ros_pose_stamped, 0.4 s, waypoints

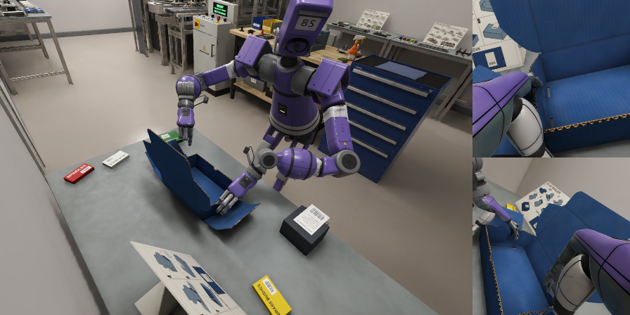R 537 -131 158, 21 23 -95, 67 67 31, 0, tips 21 44 80, 17 47 124, 6 43 75, -10 40 66. L 548 102 26, 9 -36 -93, -99 -13 -4, 96, tips 13 37 106, 19 -127 109, 5 -135 105, -13 -131 104. Base. Camera 1041 478 739, -63 -45 -63, -65 76 10
right_pose: {position: {x: 0.5369, y: -0.1310, z: 0.1581}, orientation: {x: 0.375, y: 0.913, z: 0.149, w: 0.054}}
right_gripper: {position: 0.0000}
right_thumb: {thumb_x: 0.0209, thumb_y: 0.0442, thumb_z: 0.0804}
right_index: {index_x: 0.0174, index_y: 0.0471, index_z: 0.1243}
right_middle: {middle_x: 0.0061, middle_y: 0.0435, middle_z: 0.0745}
right_ring: {ring_x: -0.0100, ring_y: 0.0401, ring_z: 0.0662}
left_pose: {position: {x: 0.5481, y: 0.1020, z: 0.0265}, orientation: {x: 0.735, y: -0.652, z: 0.153, w: 0.107}}
left_gripper: {position: 0.0960}
left_thumb: {thumb_x: 0.0135, thumb_y: 0.0366, thumb_z: 0.1061}
left_index: {index_x: 0.0192, index_y: -0.1274, index_z: 0.1087}
left_middle: {middle_x: 0.0047, middle_y: -0.1350, middle_z: 0.1055}
left_ring: {ring_x: -0.0127, ring_y: -0.1309, ring_z: 0.1043}
base: {forward: 0.0000, left: 0.0000, turn_left: 0.000}

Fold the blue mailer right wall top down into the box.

right_pose: {position: {x: 0.5675, y: -0.0566, z: 0.1138}, orientation: {x: 0.377, y: 0.915, z: 0.136, w: 0.039}}
right_thumb: {thumb_x: 0.0209, thumb_y: 0.0443, thumb_z: 0.0808}
right_index: {index_x: 0.0172, index_y: 0.0479, index_z: 0.1253}
right_middle: {middle_x: 0.0061, middle_y: 0.0435, middle_z: 0.0746}
right_ring: {ring_x: -0.0100, ring_y: 0.0402, ring_z: 0.0663}
left_pose: {position: {x: 0.5480, y: 0.1013, z: 0.0245}, orientation: {x: 0.734, y: -0.652, z: 0.150, w: 0.112}}
left_thumb: {thumb_x: 0.0143, thumb_y: 0.0359, thumb_z: 0.1062}
left_index: {index_x: 0.0180, index_y: -0.1312, index_z: 0.1057}
left_middle: {middle_x: 0.0082, middle_y: -0.1240, middle_z: 0.1113}
left_ring: {ring_x: -0.0126, ring_y: -0.1304, ring_z: 0.1041}
